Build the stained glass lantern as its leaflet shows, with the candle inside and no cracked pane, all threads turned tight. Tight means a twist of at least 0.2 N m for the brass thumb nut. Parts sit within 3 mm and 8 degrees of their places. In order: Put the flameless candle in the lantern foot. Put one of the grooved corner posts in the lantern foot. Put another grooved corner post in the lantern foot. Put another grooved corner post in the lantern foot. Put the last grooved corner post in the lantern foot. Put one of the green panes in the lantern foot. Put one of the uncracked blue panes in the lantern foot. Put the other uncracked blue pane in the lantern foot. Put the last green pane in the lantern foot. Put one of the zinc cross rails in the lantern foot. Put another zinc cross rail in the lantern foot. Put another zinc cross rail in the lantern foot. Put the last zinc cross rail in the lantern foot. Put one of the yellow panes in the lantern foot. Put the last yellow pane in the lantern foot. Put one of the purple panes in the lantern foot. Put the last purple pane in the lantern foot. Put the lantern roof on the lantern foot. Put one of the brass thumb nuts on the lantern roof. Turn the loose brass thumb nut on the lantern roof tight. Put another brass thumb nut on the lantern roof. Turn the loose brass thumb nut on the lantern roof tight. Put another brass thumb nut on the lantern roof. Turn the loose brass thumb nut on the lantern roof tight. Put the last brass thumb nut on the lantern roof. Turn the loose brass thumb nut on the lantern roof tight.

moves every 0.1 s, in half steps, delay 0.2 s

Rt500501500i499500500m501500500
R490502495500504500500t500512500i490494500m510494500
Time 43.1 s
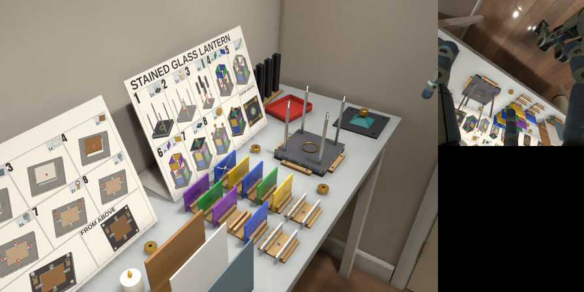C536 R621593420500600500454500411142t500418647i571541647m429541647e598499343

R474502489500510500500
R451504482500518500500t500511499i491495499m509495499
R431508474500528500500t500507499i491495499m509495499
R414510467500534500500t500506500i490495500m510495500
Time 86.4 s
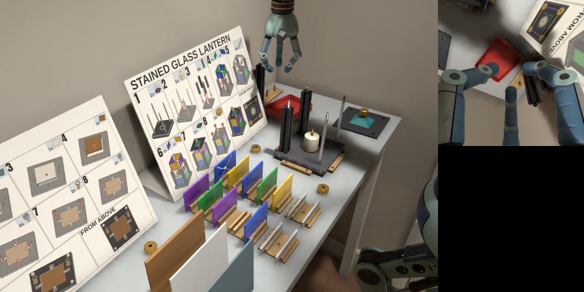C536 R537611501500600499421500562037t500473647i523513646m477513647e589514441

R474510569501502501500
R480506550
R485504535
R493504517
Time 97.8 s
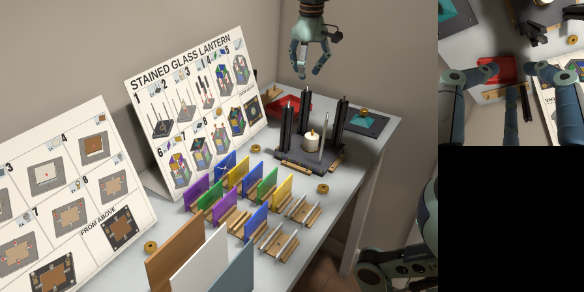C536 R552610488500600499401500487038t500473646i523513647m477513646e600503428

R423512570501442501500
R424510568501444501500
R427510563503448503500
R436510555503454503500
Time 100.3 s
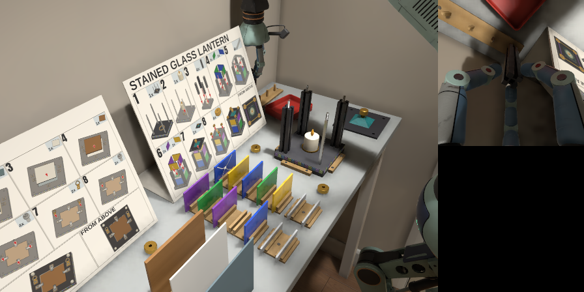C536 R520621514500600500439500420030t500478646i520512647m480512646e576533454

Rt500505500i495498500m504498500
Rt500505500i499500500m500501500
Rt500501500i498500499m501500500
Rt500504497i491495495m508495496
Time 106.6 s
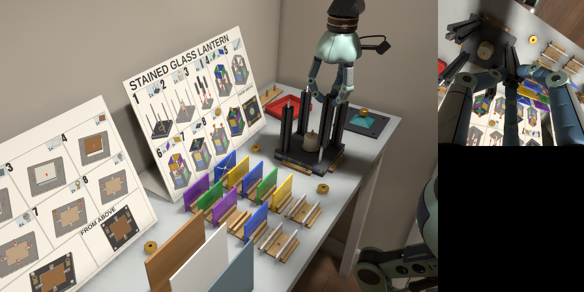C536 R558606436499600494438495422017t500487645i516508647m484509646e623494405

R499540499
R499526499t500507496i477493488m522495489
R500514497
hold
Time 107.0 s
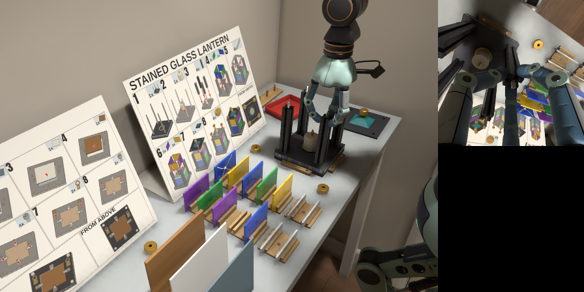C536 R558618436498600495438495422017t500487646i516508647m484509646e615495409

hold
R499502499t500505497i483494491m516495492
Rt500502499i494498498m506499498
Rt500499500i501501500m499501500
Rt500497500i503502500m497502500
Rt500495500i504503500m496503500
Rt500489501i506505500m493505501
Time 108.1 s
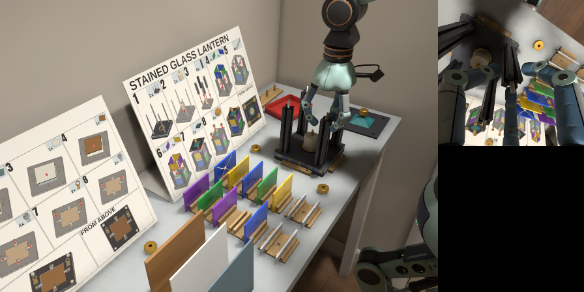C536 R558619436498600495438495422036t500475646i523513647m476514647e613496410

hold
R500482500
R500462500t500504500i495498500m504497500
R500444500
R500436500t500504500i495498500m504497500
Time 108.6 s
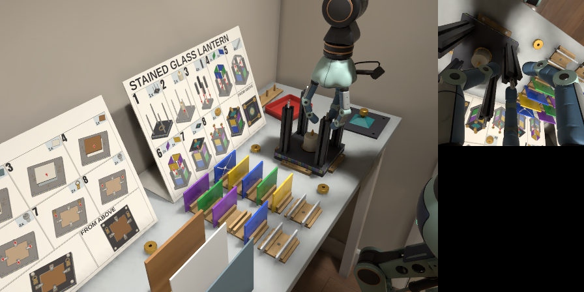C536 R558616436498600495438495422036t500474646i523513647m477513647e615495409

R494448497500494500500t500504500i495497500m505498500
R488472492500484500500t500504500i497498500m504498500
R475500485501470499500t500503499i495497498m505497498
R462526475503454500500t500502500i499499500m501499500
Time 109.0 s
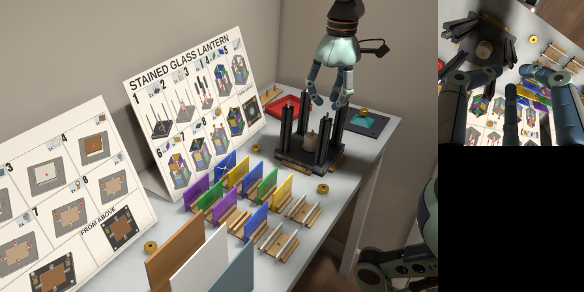C536 R558605435498600495440495420025t500479646i517510647m482510647e622494405

R446544468503436503500t500504498i493496497m507496497
R437554460503424503500t500499501i501500501m499501501
R433560456503418503500t500504498i494496497m506497497
R433562456503416503500t500499501i503502501m497502501
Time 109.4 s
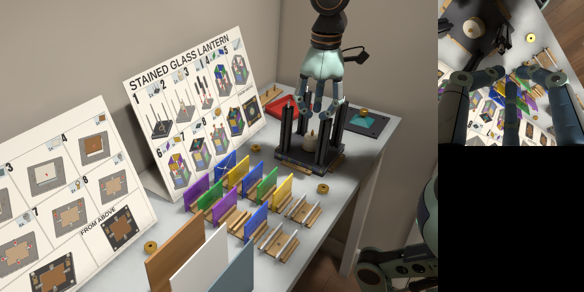C536 R548611429499600497477496403015t500483645i513508645m487507645e615495408

R432562454503414503500i503502501
R432560454501414501500m496502502
R438556459501422501500t500499501
R447550465501432501500
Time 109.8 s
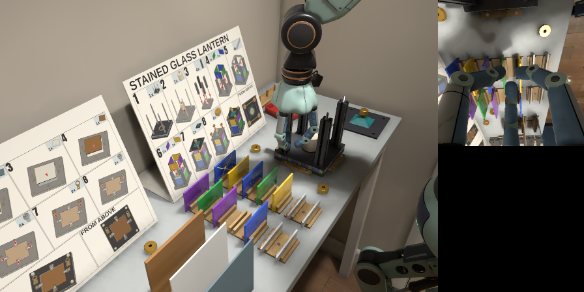C536 R533624420500600499539499408017t500483646i514508646m486508646e597500412

R460536474501448501500
R471524483500466503500
R486512491500484503500
hold
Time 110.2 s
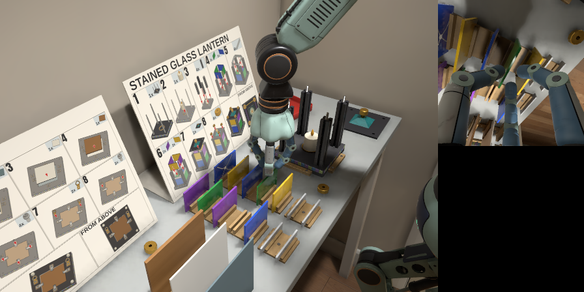C536 R523634413501600500576500435020t500482647i515509646m485509646e583508411

hold
hold
R503508500500500500500
R506516500
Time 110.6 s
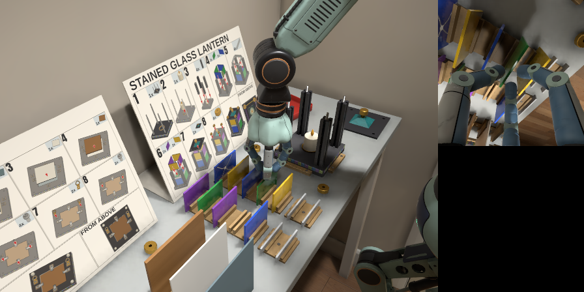C536 R522635412500600500579500439020t500482647i515509646m485509646e581509411

R506520500
R504522499
R501520499
R500518500
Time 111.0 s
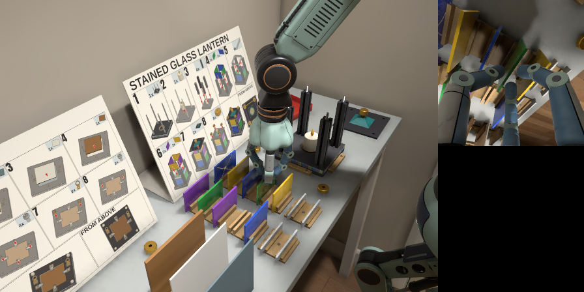C536 R523638412500600500579500439020t500482647i515509646m485509646e580510411

R500510500
R500504500
hold
R500500500t500505500i496498500m504498500
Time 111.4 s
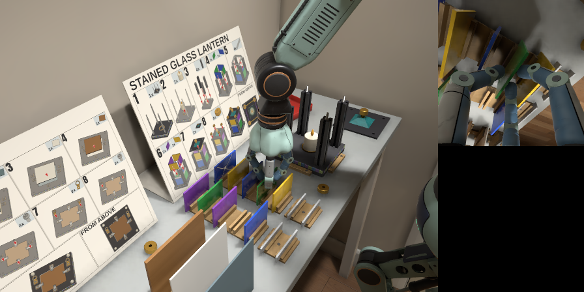C536 R523641412500600500579500439020t500482647i515509646m485509646e577511411

hold
Rt500505500i496497500m504498500
Rt500505500i496497500m504497500
Rt500505500i496497500m504497500
Rt500503500i495497500m504497500
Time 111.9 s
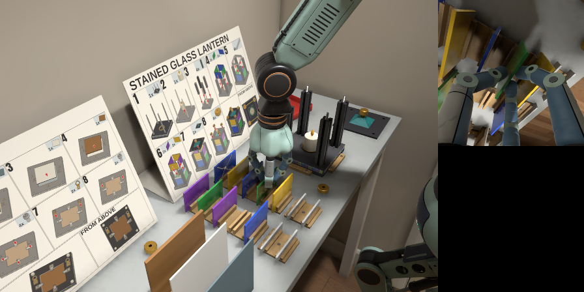C536 R523641412500600500579500439012t500487647i512507647m488507647e577511411

Rt500500499i500500499m505497499
Rm506496499
Rt500503499i497498499m502498499
Rt500510496i491494496m507495495
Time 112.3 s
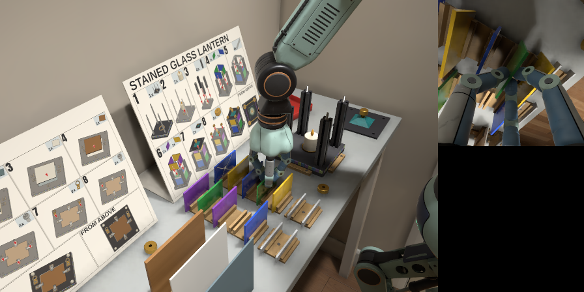C536 R523641412500600500579500439006t500488648i509506647m491506647e577511411

Rt500515493i484491491m512492491
Rt500517491i483489488m516489488
Ri485489489
hold
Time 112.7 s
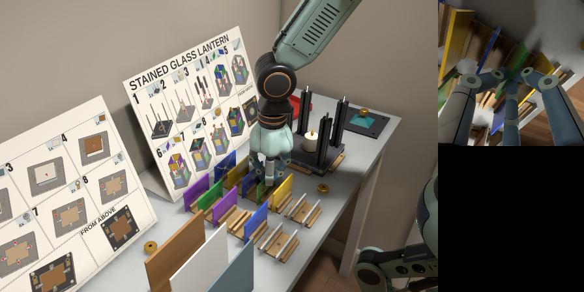C536 R523641412500600500579500439002t500490647i506505646m494505646e577511411

Rt500515492i486489490m514488489
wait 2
R500484500
R500466500
R501452501500502500500
R505444506500508500500i485490489m516490488
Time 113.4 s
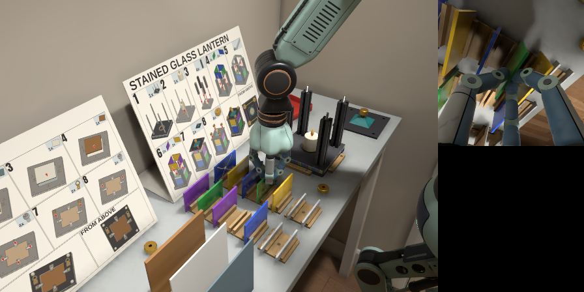C536 R523639412500600500579500439001t500490647i506505645m494505646e578511411

R513442518500524500500
R524446530501544499500
R535446541501562499500
R540442550501572499500
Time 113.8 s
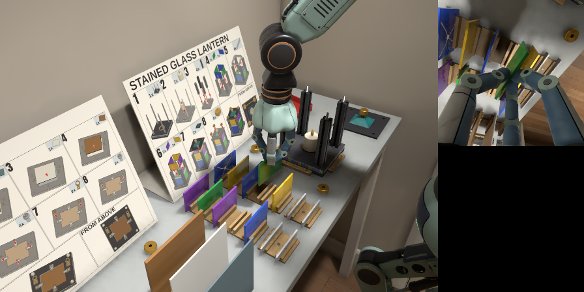C536 R525627415500600500570501429000t500490647i506505645m494505646e587505411

R543440553501580499500
R544440555501582499500
R542438556504580499500
R543438553504578499500
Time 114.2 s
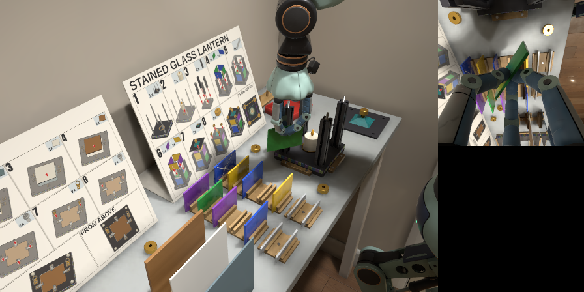C536 R534614425500600501521501402000t500490647i506505645m494505646e599500412

R540442550503574500500
R537448547503570500500
R529460538501558499500
R520476528501540499500
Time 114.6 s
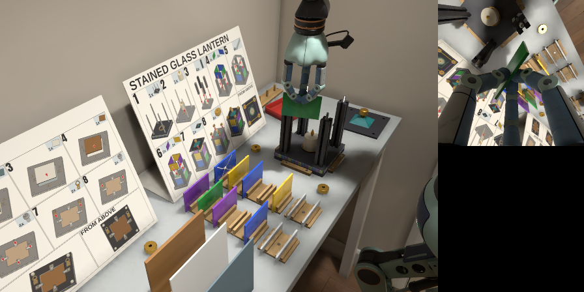C536 R543601437501600502464502407000t500490647i506505645m494505646e612496410

R512496519501524499500
R505510509501512499500
R503512503
R500504500501500499500
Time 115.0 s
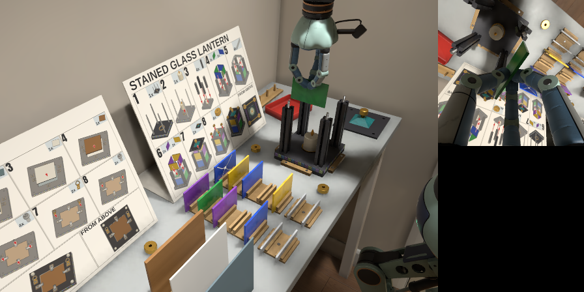C536 R547597442502600502440503420000t500490647i506505645m494505646e616495408

hold
R500500500
R500502500
R500512500
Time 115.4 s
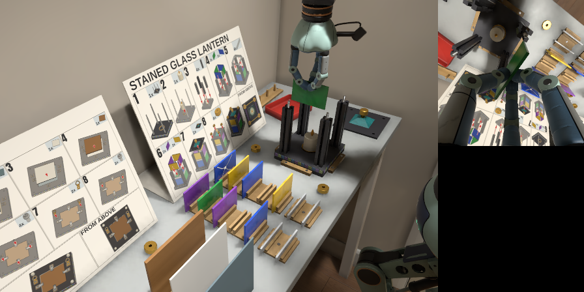C536 R547598442503600503439504421000t500490647i506505645m494505646e615495409

R503522500
R503526500
R500524500
R499518499
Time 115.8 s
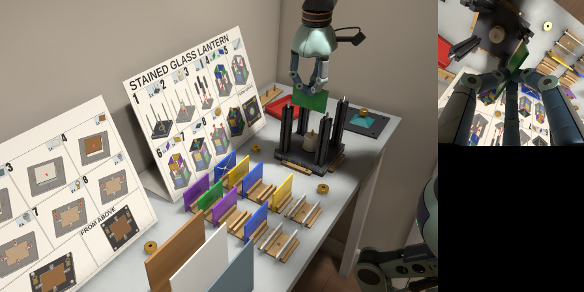C536 R548602443503600503439504421000t500490647i506505645m494505646e614495409

R500514500
R500508500
hold
R500500500m515490489
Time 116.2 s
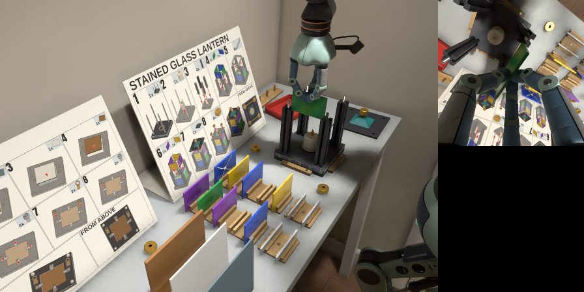C536 R548606443503600503439504421000t500490647i505505645m495505645e612496410

hold
hold
R500516500
R497536500
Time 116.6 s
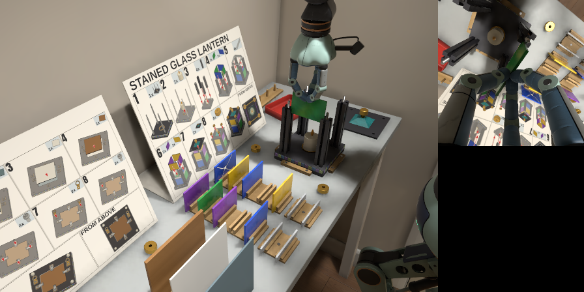C536 R548606443503600503439504421000t500490647i505505645m495505645e612496410

R497556500
R500570500
R500582500
R500586500
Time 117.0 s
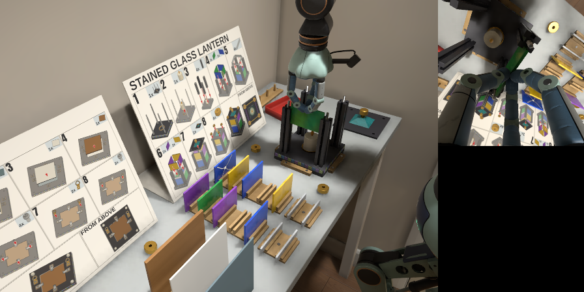C536 R547615443503600503439504421000t500490647i505505645m495505645e608497412

R499576499
R500562500
R500542500
R501526499
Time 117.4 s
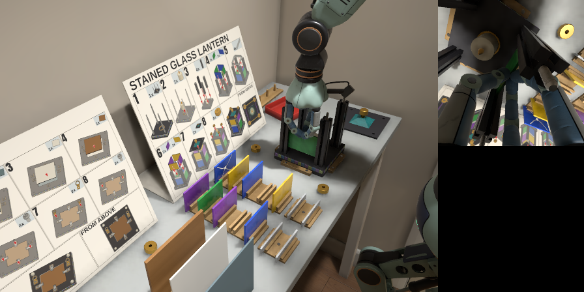C536 R547633443503600503439504421000t500490647i505505645m495505645e596502418

R501514499
hold
hold
hold
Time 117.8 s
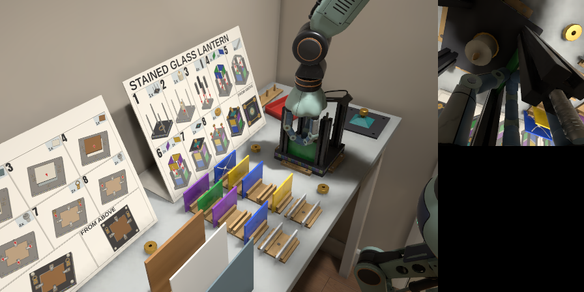C536 R547636443502600503439504421000t500490647i505505645m495505645e592504420

Rt500508496i492495495m508495495
Rt500501500i499500500m501500500
Rt500498500i502501500m498501500
Rt500496500i503502500m497502500
Rt500495499i505502500m495502500
Rt500495499i505501500m495502500
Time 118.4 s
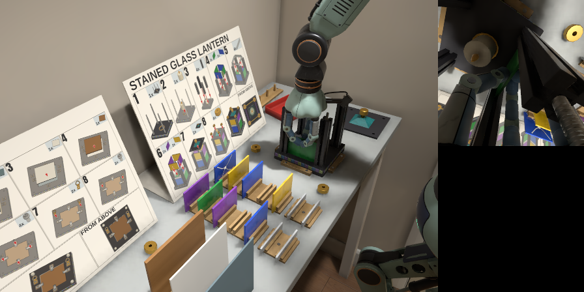C536 R547637443503600503439504421003t500489647i506506646m493506646e591505420

Rt500497500i505501501m495501501
Rt500499500
hold
Rt500501500
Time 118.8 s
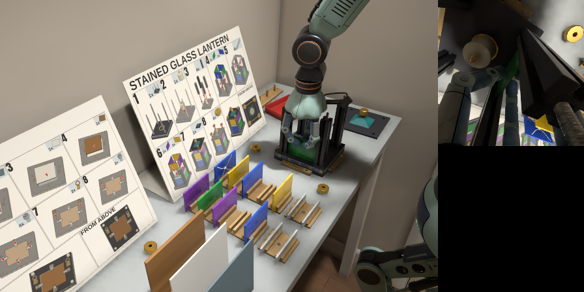C536 R547638443503600503439504421014t500483646i511507645m488508646e591505420

hold
hold
R500482500
R500462500
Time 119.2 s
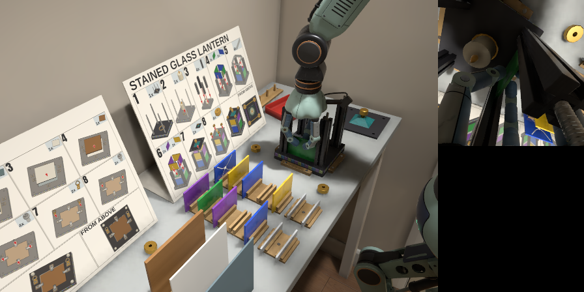C536 R547638443503600503439504421015t500484646i513508646m487508646e591505420

R500440500
R500424500
R500414500
R500414500t500498500i503501500m498501500
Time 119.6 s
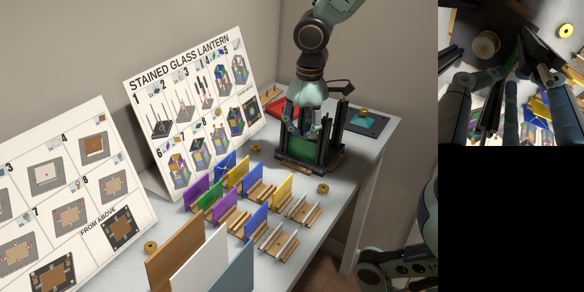C536 R547628443502600503439504421015t500484646i513508646m487508647e597502417

R500426500
R497442500500502500500m498501500
R492468497500508500500
R486492491500518500500
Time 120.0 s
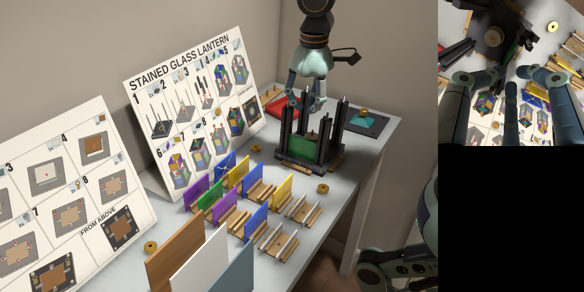C536 R547610442502600503439504421019t500483646i515509646m485509647e609497412

R473514482499536501500
R462530473500550503500
R451542466500564503500
R443550460500576503500
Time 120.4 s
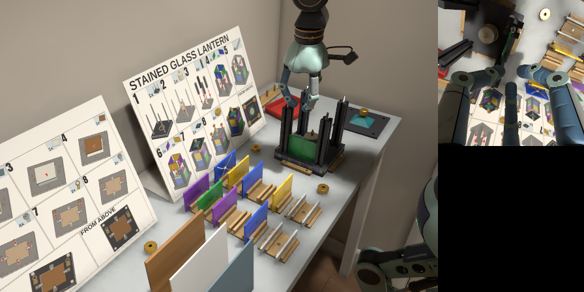C536 R543610439502600503424503435020t500482646i516509646m485509647e608497411

R438552459498582504500
R440552457498584504500
R440552457498582504500
R441550459498580504500
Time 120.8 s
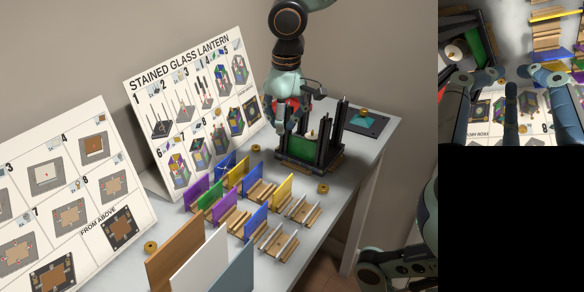C536 R530620431502600502401502487020t500482646i516509646m485509647e595501414

R447546462498574504500
R454542466500566503500
R464532476500548503500
R477520483500532503500
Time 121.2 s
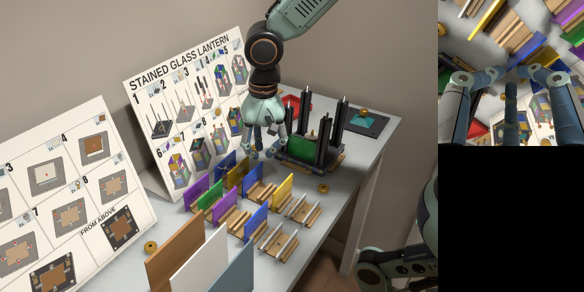C536 R518631422501600500410501544020t500482646i516509646m485509647e582509414

R490508492499516501500
hold
R500500500
hold
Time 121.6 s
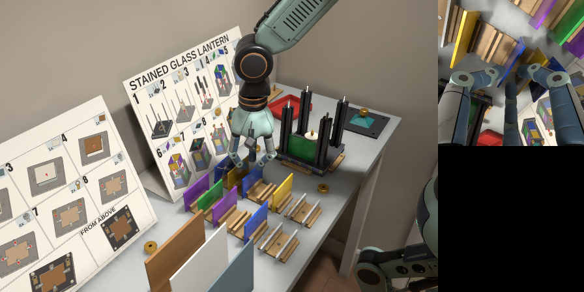C536 R514635419501600500421500561020t500482646i516509646m485509647e576512413

R500502500
R500508500
R501516501
R501520501
R500520500
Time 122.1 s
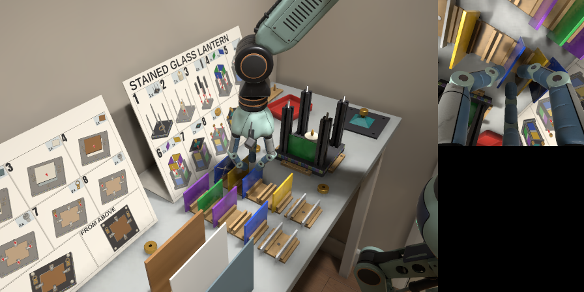C536 R514635419500600500421500561020t500482646i516509646m485509647e576513413

R500520500
R500518500
R500510500
hold
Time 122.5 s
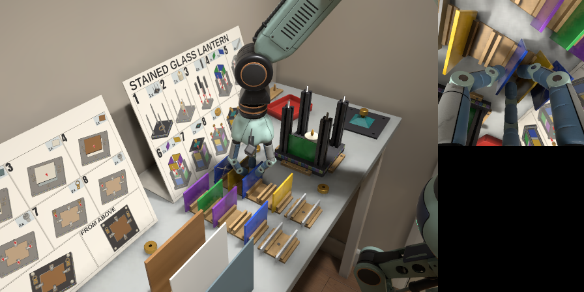C536 R514640419500600500421500561020t500482646i516509646m485509647e573515414

hold
Rt500505500i497498500m504497500
hold
Rt500505500i496498500m504497500
Rt500505500i496498500m505498500
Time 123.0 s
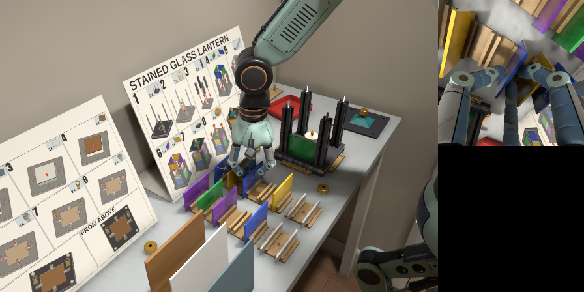C536 R514641419500600500421500561019t500483646i515509646m485509647e572515414

Rt500505500i496498500m505498500
Rt500501500i496498500m505497500
Rt500499499i501500500m505496499
Rt500499499i501500500m506496499
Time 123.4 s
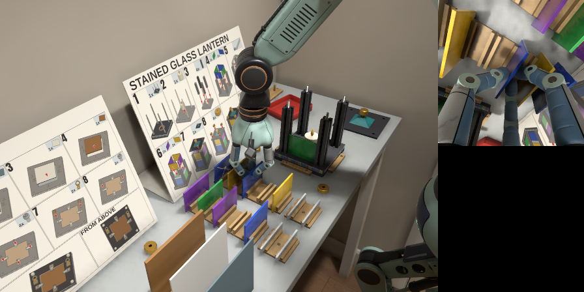C536 R514641419500600500421500561008t500489647i511507647m490507647e573515414

Rt500508497i494496496m507495495
Rt500514494i487492492m512492491
Rt500518492i482490489m515490488
Rt500516492i485491491m514489489
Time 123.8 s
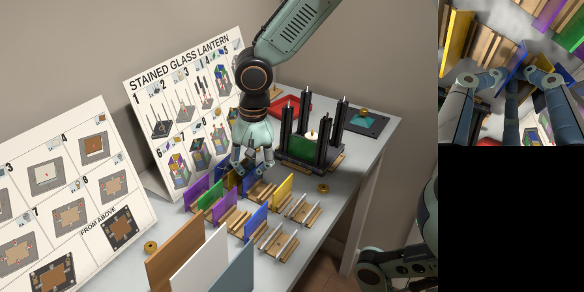C536 R514641419500600500421500561005t500488647i510506646m494505647e573515414

Rt500515492i487491491
Rt500514492i487490491m514488489
Rm513488489
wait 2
R500484500
R501468501
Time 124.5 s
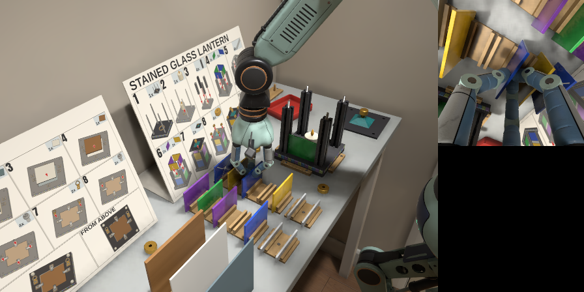C536 R514641419500600500421500561001t500491646i507505645m495505646e572515414

R506460503
R511458509i488490491m512487489
R527458521500500500500i486491490m515489488
R542456532
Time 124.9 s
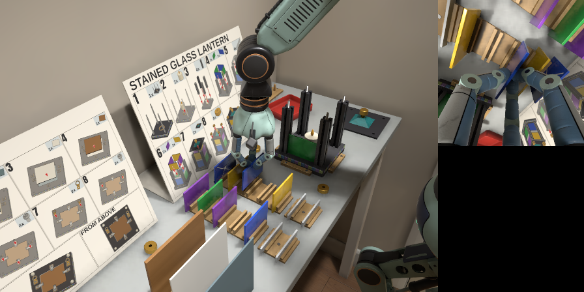C536 R514634419500600500421500561001t500491646i507505645m495505646e576512413

R556450541
R563446546
R564442547
R566440549
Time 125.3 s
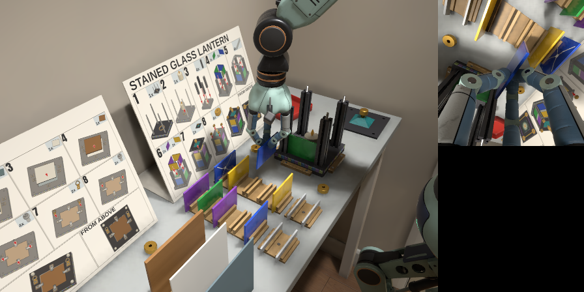C536 R525624427499600500421500561001t500491646i507505645m495505646e587505414

R566442549
R564442550
R558442555
R545444562500500497500
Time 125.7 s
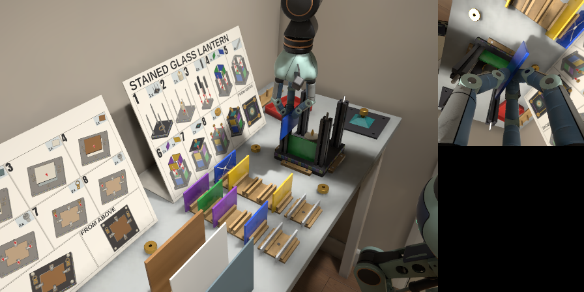C536 R539611438499600500421500561001t500491646i507505645m495505646e603499413

R522450569499500496500
R501456572497500494500
R490470563
R490484549499500496500
